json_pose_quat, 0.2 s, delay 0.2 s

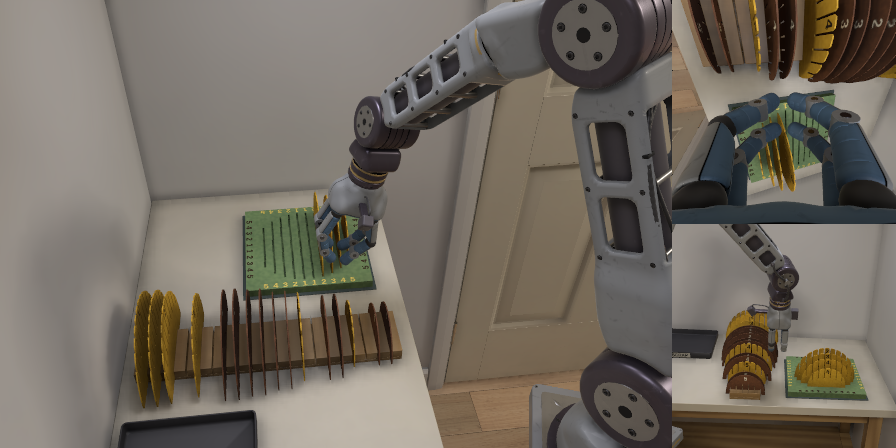R 743 -247 133, 27 10 -96, 90 32 29, 7, tips 18 -11 147, 18 11 146, -18 11 146, -18 -11 146. Base. Camera 566 536 854, 17 -75 -64, -97 -23 0
{"arm": {"position": [0.743, -0.247, 0.133], "rotation": [0.083, 0.572, 0.808, 0.119], "gripper": 0.007, "thumb": [0.018, -0.011, 0.147], "index": [0.018, 0.011, 0.146], "middle": [-0.018, 0.011, 0.146], "ring": [-0.018, -0.011, 0.146]}, "base": [0.000, 0.000, 0.000]}

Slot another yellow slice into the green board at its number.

{"arm": {"position": [0.707, -0.176, 0.110], "rotation": [0.119, 0.562, 0.799, 0.176], "index": [0.018, 0.012, 0.146], "middle": [-0.018, 0.012, 0.146], "ring": [-0.018, -0.010, 0.146]}}
